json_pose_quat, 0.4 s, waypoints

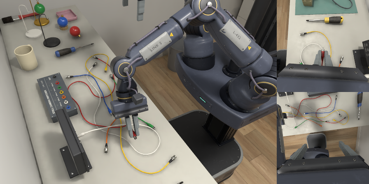R 405 -186 1146, 0 0 -100, 0 -100 0, 110. L 547 129 883, 5 50 -86, 99 -11 0, 10. Base. Camera 747 507 1521, -34 -61 -72, -89 45 4
{"right": {"position": [0.405, -0.186, 1.146], "rotation": [0.000, -1.000, 0.000, 0.001], "gripper": 0.110}, "left": {"position": [0.547, 0.129, 0.883], "rotation": [0.175, -0.719, -0.644, -0.194], "gripper": 0.010}, "base": [0.000, 0.000, 0.000]}

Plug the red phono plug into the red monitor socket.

{"right": {"rotation": [0.000, -1.000, 0.001, 0.000]}, "left": {"position": [0.579, 0.097, 0.899], "rotation": [0.128, -0.844, -0.469, -0.226], "gripper": 0.000}}
